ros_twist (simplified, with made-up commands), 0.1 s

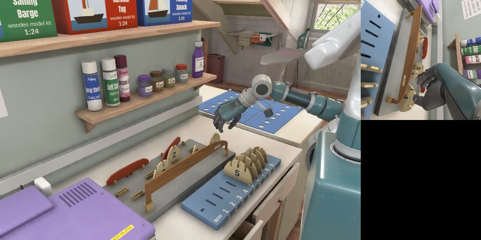R 415 -433 205, 26 -37 -89, 71 70 -8, 24, tips 15 27 125, 21 67 126, 4 66 125, -12 67 121, -28 69 110. Base. Camera 146 503 686, 41 -81 -42, -89 -45 0

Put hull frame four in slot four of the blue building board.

twist: {linear: {x: 0.071, y: -0.053, z: -0.003}, angular: {x: -0.06, y: -0.01, z: -0.74}}
gripper: {position: 0.025}
thumb: {thumb_x: 0.000, thumb_y: 0.000, thumb_z: 0.000}
index: {index_x: 0.000, index_y: 0.000, index_z: 0.000}
middle: {middle_x: 0.000, middle_y: 0.000, middle_z: 0.000}
ring: {ring_x: 0.000, ring_y: 0.000, ring_z: 0.000}
little: {little_x: 0.000, little_y: 0.000, little_z: 0.000}
cmd_vel: {linear: {x: 0.000, y: 0.000}, angular: {z: 0.00}}
